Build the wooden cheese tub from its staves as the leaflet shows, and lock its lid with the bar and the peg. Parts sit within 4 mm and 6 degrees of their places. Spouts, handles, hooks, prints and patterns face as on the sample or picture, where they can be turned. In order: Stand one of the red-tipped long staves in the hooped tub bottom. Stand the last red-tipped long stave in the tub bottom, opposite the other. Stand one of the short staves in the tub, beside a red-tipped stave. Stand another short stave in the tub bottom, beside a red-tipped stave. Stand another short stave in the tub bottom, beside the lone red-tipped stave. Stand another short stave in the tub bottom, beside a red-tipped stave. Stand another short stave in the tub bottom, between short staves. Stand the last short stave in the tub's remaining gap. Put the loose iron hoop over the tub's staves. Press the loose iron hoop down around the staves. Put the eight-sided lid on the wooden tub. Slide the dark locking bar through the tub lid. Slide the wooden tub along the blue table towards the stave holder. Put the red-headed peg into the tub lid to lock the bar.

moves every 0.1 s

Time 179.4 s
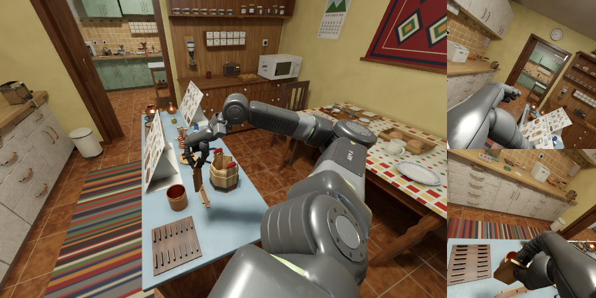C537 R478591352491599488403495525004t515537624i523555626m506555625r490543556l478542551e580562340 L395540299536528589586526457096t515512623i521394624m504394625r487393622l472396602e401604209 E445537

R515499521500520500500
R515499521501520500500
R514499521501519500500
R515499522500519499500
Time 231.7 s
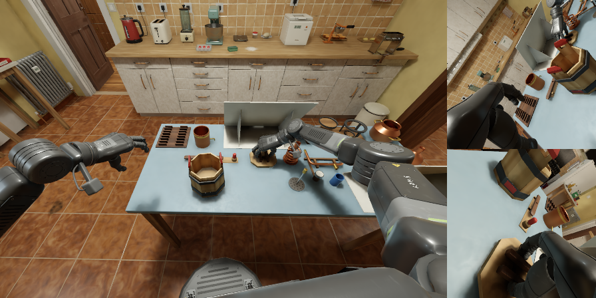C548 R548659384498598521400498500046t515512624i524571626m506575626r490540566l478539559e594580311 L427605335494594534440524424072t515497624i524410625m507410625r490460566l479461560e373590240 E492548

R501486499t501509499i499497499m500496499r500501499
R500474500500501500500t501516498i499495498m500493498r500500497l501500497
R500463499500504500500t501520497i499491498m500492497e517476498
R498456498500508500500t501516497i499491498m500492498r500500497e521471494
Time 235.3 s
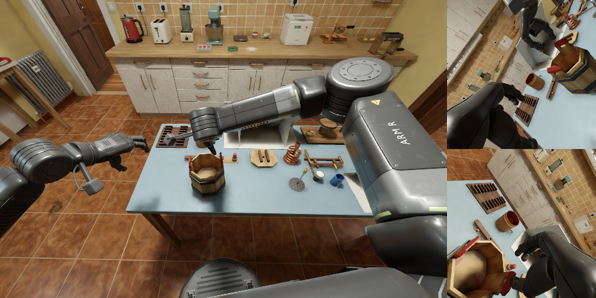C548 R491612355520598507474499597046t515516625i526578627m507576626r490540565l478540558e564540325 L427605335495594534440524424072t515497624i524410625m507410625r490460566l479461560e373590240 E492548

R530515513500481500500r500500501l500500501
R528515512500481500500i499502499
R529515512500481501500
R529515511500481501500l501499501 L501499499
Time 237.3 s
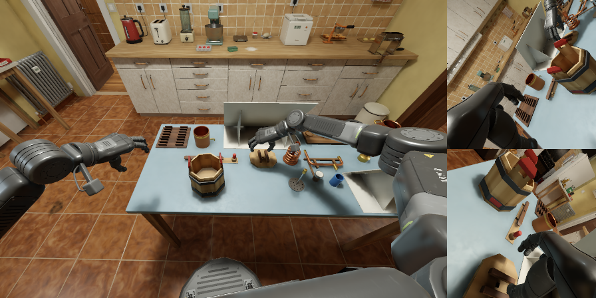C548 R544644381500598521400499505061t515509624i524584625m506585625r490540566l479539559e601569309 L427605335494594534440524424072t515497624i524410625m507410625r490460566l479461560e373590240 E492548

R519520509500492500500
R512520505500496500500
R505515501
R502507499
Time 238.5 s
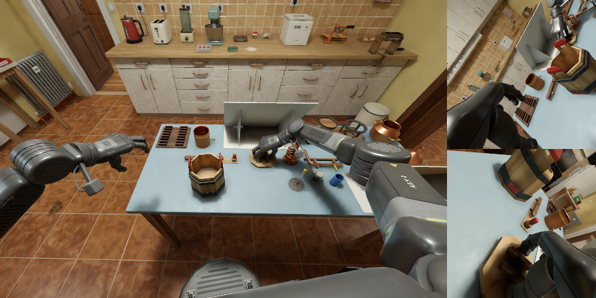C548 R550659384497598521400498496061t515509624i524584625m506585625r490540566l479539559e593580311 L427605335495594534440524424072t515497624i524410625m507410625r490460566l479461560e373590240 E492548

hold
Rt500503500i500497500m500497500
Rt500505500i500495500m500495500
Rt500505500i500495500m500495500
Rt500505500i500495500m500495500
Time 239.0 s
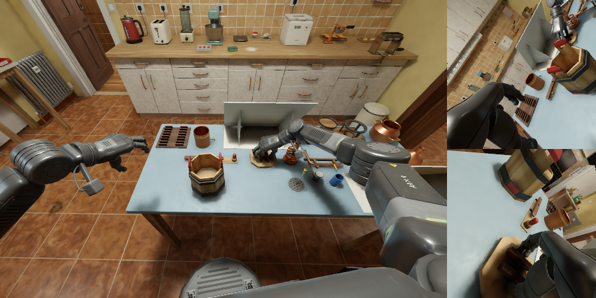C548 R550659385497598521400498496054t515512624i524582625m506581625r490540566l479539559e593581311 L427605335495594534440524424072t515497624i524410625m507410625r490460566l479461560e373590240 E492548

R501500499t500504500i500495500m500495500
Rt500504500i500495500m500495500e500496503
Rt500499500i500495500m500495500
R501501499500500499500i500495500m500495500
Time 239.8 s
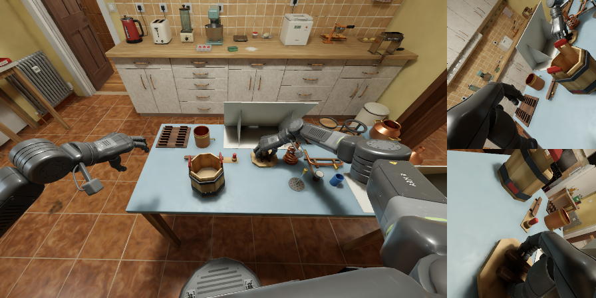C548 R550659385497598521400498496047t515510624i524575625m506570626r490540566l479539559e592579312 L427605335495594534440524424072t515497624i524410625m507410625r490460566l479461560e373590240 E492548

Ri500495500
Rt501502500i500495500m500502500
Ri500494500
hold
Ri500494500
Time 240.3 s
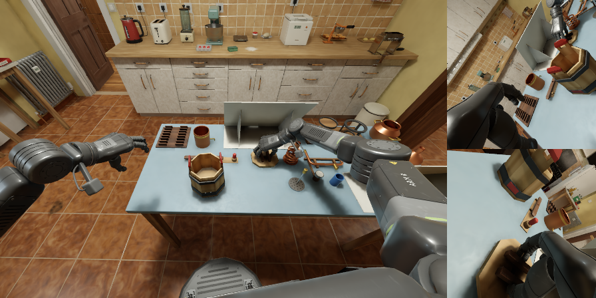C548 R550659385497598521400498496048t515509624i524572626m506572626r490540566l479539559e592579312 L427605335495594534440524424072t515497624i524410625m507410625r490460566l479461560e373590240 E492548

Ri500493500
hold
Ri500492499
Ri500491499
hold
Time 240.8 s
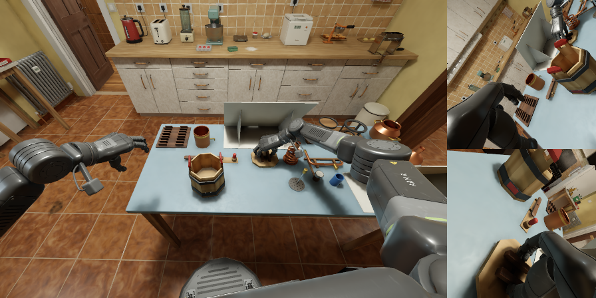C548 R550659385497598521400498496046t515509624i524568626m506572626r490540566l479539559e592579312 L427605335495594534440524424072t515497624i524410625m507410625r490460566l479461560e373590240 E492548

Rt500510500i499494499m500496499r500500499
Rt501520498i499491497m500492497r500500497l500500497
Rt501527496i498488495m499489496
Rt502525496m499493497r500500497l501500497
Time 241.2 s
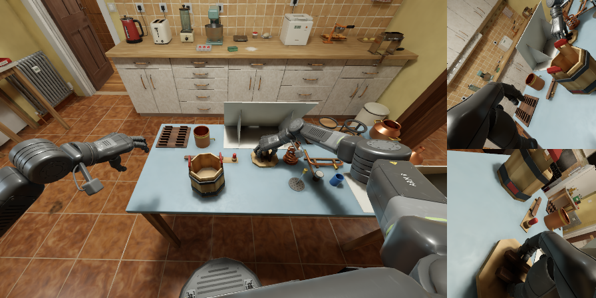C548 R550659385497598521400498496042t515511624i524567626m506568624r490540563l479539557e592579312 L427605335495594534440524424072t515497624i524410625m507410625r490460566l479461560e373590240 E492548

Rt502525496i498485496m499491498r500500497l501501498
Rr500500497l501501498
Rr500500497l500500498
Rr500500497l500500498
hold
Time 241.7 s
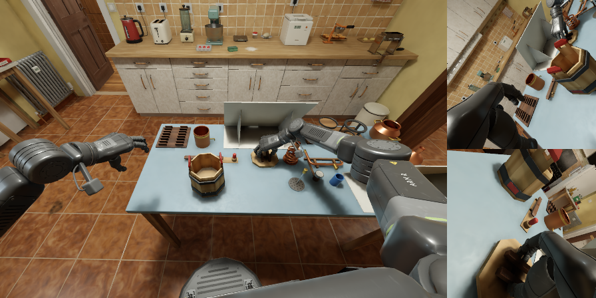C548 R550659385497598522400498496041t515511624i523567626m506567625r490540560l479540554e592579312 L427605335495594534440524424072t515497624i524410625m507410625r490460566l479461560e373590240 E492548

Rr500501497l500501498
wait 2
Rt501513499i499492498m500496499r499500500
Rt500501500i500499500m500499500r500499501l500500501
Rt500499500i500501500m500501500
Rt500499500i500502500m500502500
Rt500499500i500503500m500503500
Rt500498500i500504500m500503500
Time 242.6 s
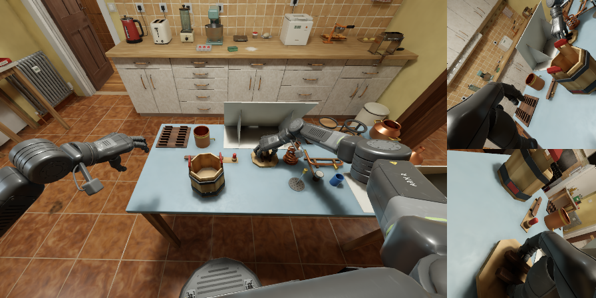C548 R550659385497598522400498496046t514508624i523567626m506569625r491540558l478541553e593579312 L427605335495594534440524424072t515497624i524410625m507410625r490460566l479461560e373590240 E492548

Rt500494500i500515500m500513500r500500503l500500502
Ri500522499m500514500r500500504l500500503
Rt501498500i500523499r500499503l501498505
Rt501502500i501518498r500500502
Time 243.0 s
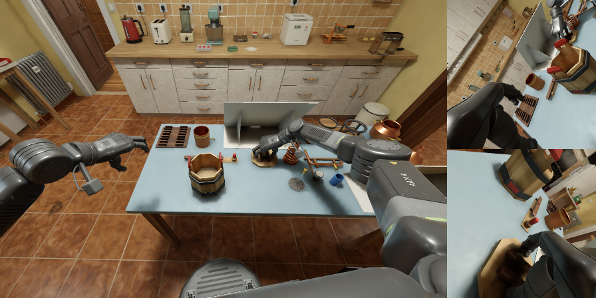C548 R550659385497598521400498496067t515503624i523586625m506583625r491539562l479540556e592579312 L427605335494594534440524424072t515497624i524410625m507410625r490460566l479461560e373590240 E492548

Rt500505500r500500502
Rt500504500i501500500r499501504l500500502
R500493499t501506500i500494501m500498500
R500482499t501514500i500488502m500494500r500501500l500501499
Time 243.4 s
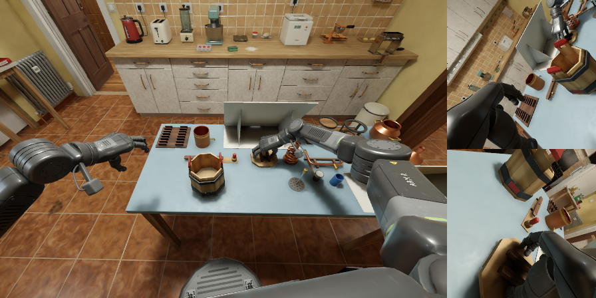C548 R550659384498598521400499496067t515507624i524592624m506584625r490540565l479539559e593579312 L427605335495594534440524424072t515497624i524410625m507410625r490460566l479461560e373590240 E492548

R501467499t501521499i499485501m500490499r500500497l500500497
R500453499t500499500i500496500m500502500r500500501l500500501
R500445499i500501500l500500502
R500442499r500500502l500500502e515469498
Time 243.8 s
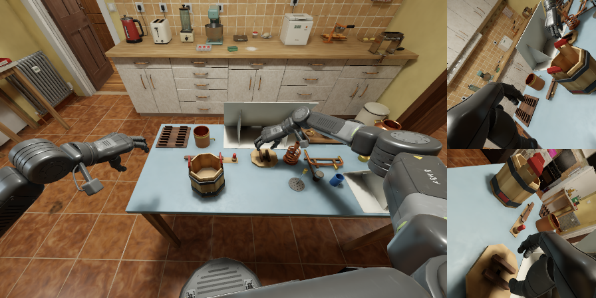C548 R550645384498598521400499496048t515517624i523581625m506580625r490540564l479539558e600570310 L427605335494594534440524424072t515497624i524410625m507410625r490460566l479461560e372590240 E492548

R502464499
R504503500
R505534500
R504542500
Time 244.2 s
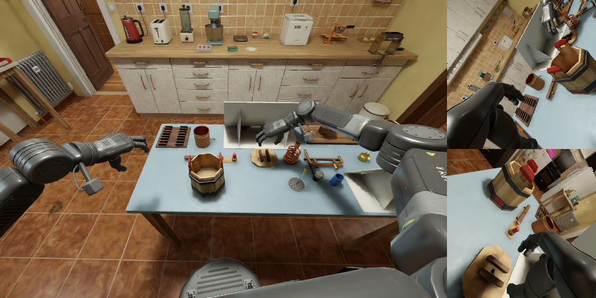C548 R551637385498598521400499496060t515509624i524584625m506584625r490540566l478539560e601568310 L427605335495594534440524424072t515497624i524410625m507410625r490460566l479461560e373590241 E492548

R503536500
R502529499
R501519499
R500508499
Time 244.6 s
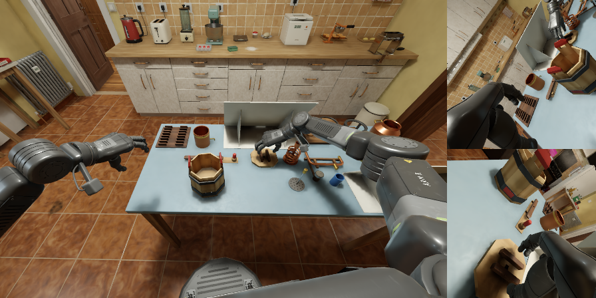C548 R552652385498598521400499496060t515509624i524584625m506584625r490540566l478539560e596576310 L427605335494594534440524424072t515497624i524410625m507410625r490460566l479461560e372590240 E492548

R500501499
R500499499
Re499497502
hold
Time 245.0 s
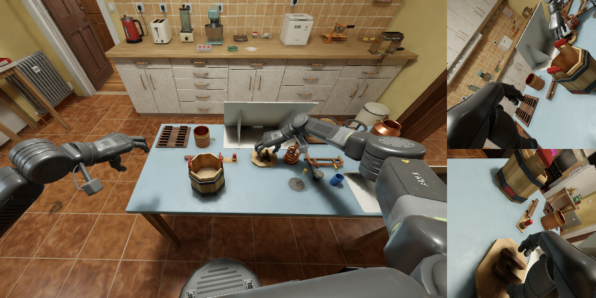C548 R552653385498598521400499496060t515509624i524584625m506584625r490540566l478539560e596576311 L427605335494594534440524424072t515497624i524410625m507410625r490460566l479461560e373590240 E492548

hold
hold
R499505499500499500500
R499512499
R498516499499499500500
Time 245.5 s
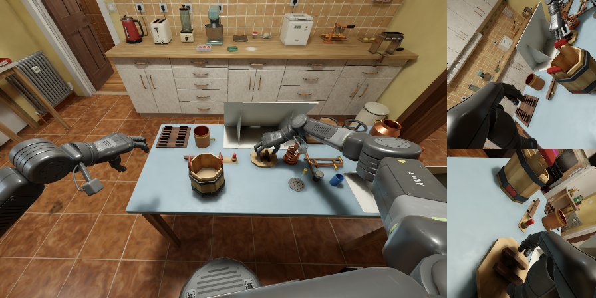C548 R552655385498598521400499495060t515509624i524584625m506584625r490540566l478539560e594577311 L427605335494594534440524424072t515497624i524410625m507410625r490460566l479461560e373590240 E492548

R498515500
R499508500
hold
R501501498
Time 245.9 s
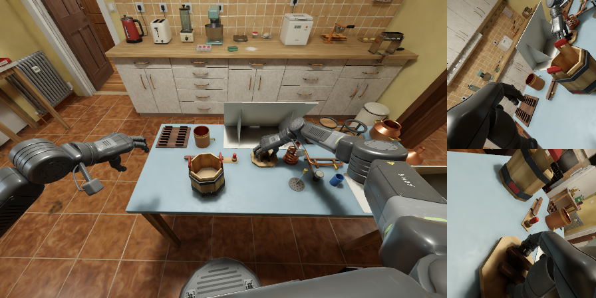C548 R551659385497598520400498495060t515509624i523584625m506584625r490540566l478539560e591580312 L427605335495594534440524424072t515497624i524410625m507410625r490460566l479461560e373590240 E492548

Rt500504500i500497500m500497500
Rt500506500i500495500m500495500
hold
Rt500505500i500495500m500495500
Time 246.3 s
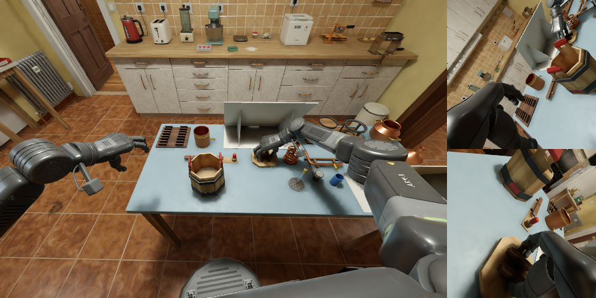C548 R551659385497598520400498495053t515513624i523582625m506580625r490540566l478539560e591580312 L427605335495594534440524424072t515497624i524410625m507410625r490460566l479461560e373590240 E492548

Rt500504500i500495500m500495500
Rt500499500
Ri501495500m500495500
Rm501496500
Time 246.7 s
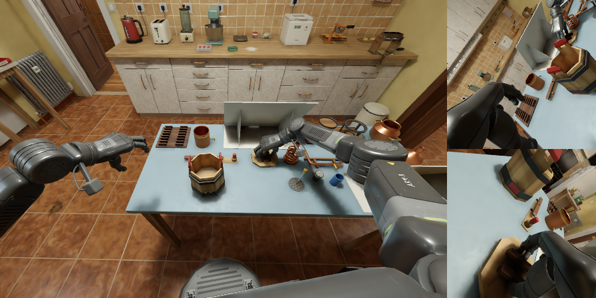C548 R551659385497598520400498495050t515512624i523580625m506575625r490540566l478539560e591580312 L427605335495594534440524424072t515497624i524410625m507410625r490460566l479461560e373590240 E492548

Ri500495500m501496500
Ri500495500m500496500
Ri500495500m500495500
Ri500495500m500495500
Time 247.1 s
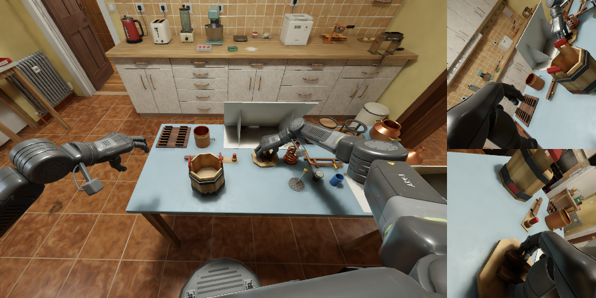C548 R551659385497598520400498495049t514510624i524577625m506571625r490540566l478539560e591580312 L427605335495594534440524424072t515497624i524410625m507410625r490460566l479461560e373590240 E492548

Rt501502500i500495500m500501500
Rt501502500i500495500m500501500
Ri500495500
Ri500494500
Ri500494500
Ri500494500
Ri500493499
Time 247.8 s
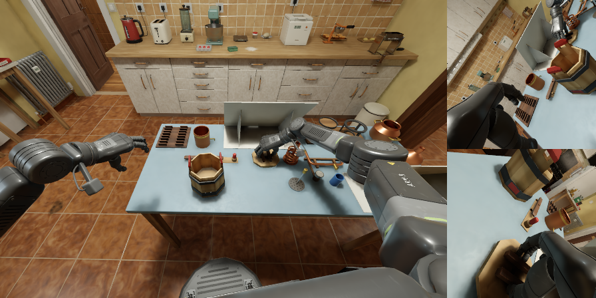C548 R551659385497598520400498495048t515509624i524573626m506570625r490540566l478539560e591580312 L427605335495594534440524424072t515497624i524410625m507410625r490460566l479461560e373590240 E492548

Ri500492499
hold
R501501499t500502500i500495500
Ri500495500
Ri500494500
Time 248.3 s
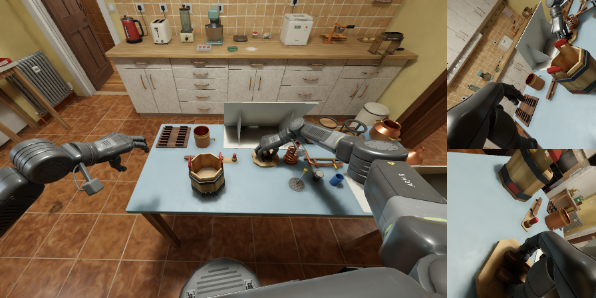C548 R551659385497598520400498495046t515508624i524568626m506570625r490540566l478539560e591580312 L427605335495594534440524424072t515497624i524410625m507410625r490460566l479461560e373590240 E492548

Ri500493500
Rt500508500i499496499m500497499
Rt501517499i499493498m500494498r500501498l501500498
Rt502526497i498489496m499490497r500500497
Rt502525496r500500497l501500497
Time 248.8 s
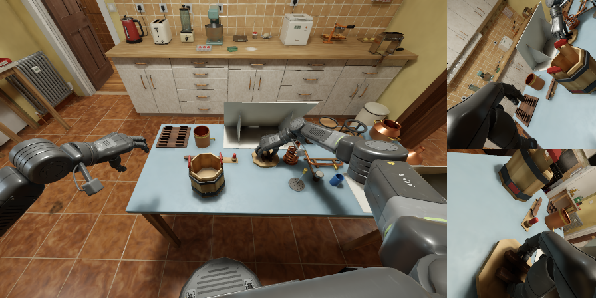C548 R551659385497598520400498495042t515510624i524567626m506567625r490540564l479539558e591580312 L427605335495594534440524424072t515497624i524410625m507410625r490460566l479461560e373590240 E492548

Rt502526496i498486496m499490497r500500497
Rt502525496r500500497l501500498
Rr500500497l500500498
Rr500500497l500500498
hold
Rr500501497l500501498
hold
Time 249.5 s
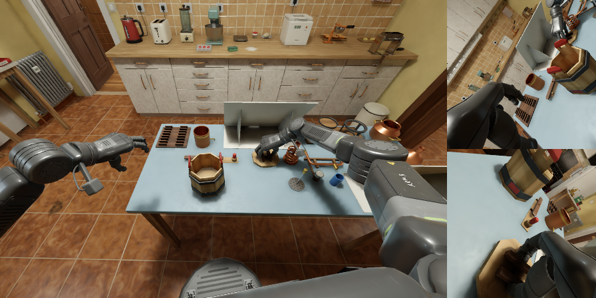C548 R551659385497598520400498495042t515511624i523567626m506567625r490540559l479540554e591580312 L427605335495594534440524424072t515497624i524410625m507410625r490460566l479461560e373590240 E492548

hold
R501497499r499501499l500501498
R501492499
R501487500t501521497i499488496m500492497r500501499
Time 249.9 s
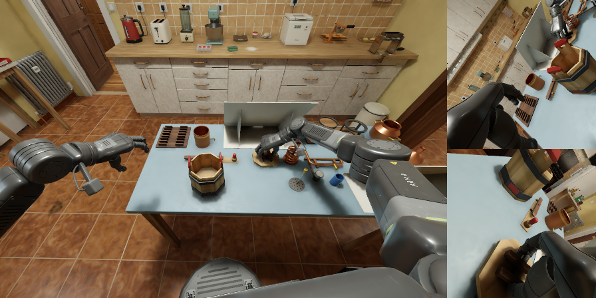C548 R551658385497598520400499495041t515511624i523567626m506567625r490541557l478541552e592579312 L427605335495594534440524424072t515497624i524410625m507410625r490460566l479461560e373590240 E492548

R500484499t501518498i499489497m500493498r500502499l500501499
R500485499
R500486499t501521497i499489497m500492497
Rt501523497i498487497m500491497
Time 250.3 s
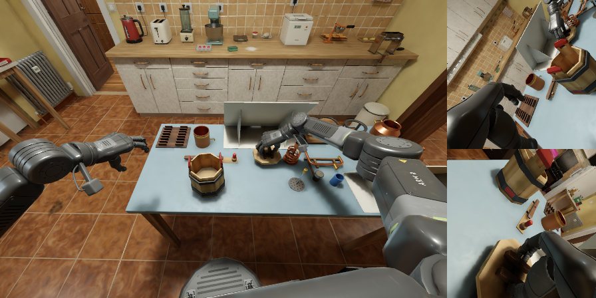C548 R551652385498598520400499495042t514510624i524567626m506567625r490543556l478542551e595576311 L427605335494594534440524424072t515497624i524410625m507410625r490460566l479461560e373590240 E492548

R500496499t501525496i498486496m500490496
hold
hold
R499488499
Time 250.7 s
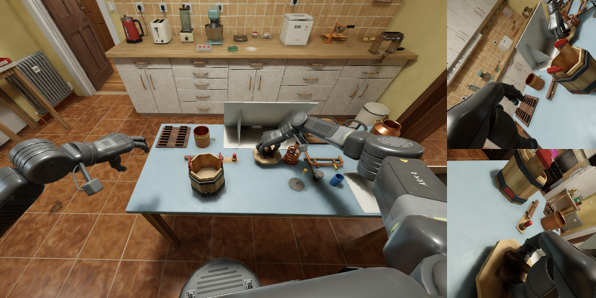C548 R551652385498598520400499495041t514511624i524566626m507567625r490543556l478542551e595576311 L427605335494594534440524424072t515497624i524410625m507410625r490460566l479461560e373590240 E492548

R499477499e508485500
R498465498500503501500e515477496
R496458497500507500500e519474493
R491454495500513500500e521472491
